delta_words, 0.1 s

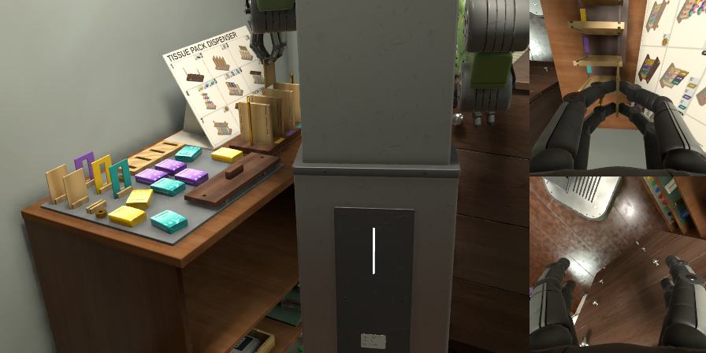R 452 524 1476, 0 100 0, -32 0 95, 126, tips 18 -74 147, 18 74 147, -18 74 147, -18 -74 147. L -18 452 1849, 1 100 0, -86 0 50, 0, tips 18 7 146, 18 -7 146, -18 -7 146, -18 7 146. Base. Camera 672, -3 41 91, 100 7 0

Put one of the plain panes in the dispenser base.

R right 0 L down 6t500481490i500526485m500527484r500473484 B500500500
